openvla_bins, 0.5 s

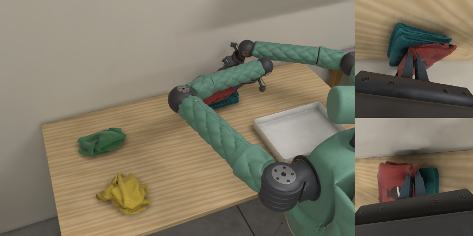R 242 -249 2125, -51 48 71, 77 -11 63, 7. L 301 -159 2029, -53 41 74, -76 15 -63, 7. Base. Camera 1389, -1 -73 -68

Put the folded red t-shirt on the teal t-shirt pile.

138 132 138 126 124 130 14 138 133 138 126 124 130 0 128 128 128
